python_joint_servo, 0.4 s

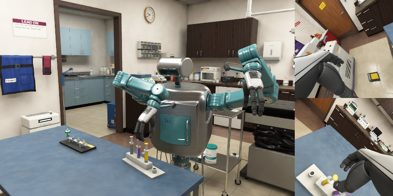R joints 128 5 -104 89 81 -87 102, 551 5 160, 0 -1 -100, 94 -35 0, 41, tips 15 19 125, 24 74 125, 6 75 125. L joints 134 60 -83 83 77 -99 38, 547 429 336, 0 0 -100, -94 -35 0, 96, tips 15 12 123, 21 -106 124, 4 -106 125. Torso joints 224. Base. Camera 1430 448 508, -88 -44 -17, -45 90 0
right.servo_j([2.239, 0.081, -1.823, 1.546, 1.411, -1.520, 1.788])
right.gripper.move(0.041)
right.move_thumb(0.015, 0.019, 0.125)
right.move_index(0.024, 0.074, 0.125)
right.move_middle(0.006, 0.075, 0.125)
left.servo_j([2.338, 1.045, -1.442, 1.442, 1.339, -1.735, 0.666])
left.gripper.move(0.096)
left.move_thumb(0.015, 0.012, 0.123)
left.move_index(0.021, -0.106, 0.124)
left.move_middle(0.004, -0.106, 0.125)
torso.move(0.224)
base.move(0.000, 0.000, 0.000)

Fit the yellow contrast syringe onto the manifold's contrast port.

right.servo_j([2.230, 0.081, -1.828, 1.555, 1.401, -1.515, 1.803])
right.gripper.move(0.035)
right.move_thumb(0.015, 0.023, 0.124)
right.move_index(0.024, 0.072, 0.125)
right.move_middle(0.006, 0.073, 0.125)
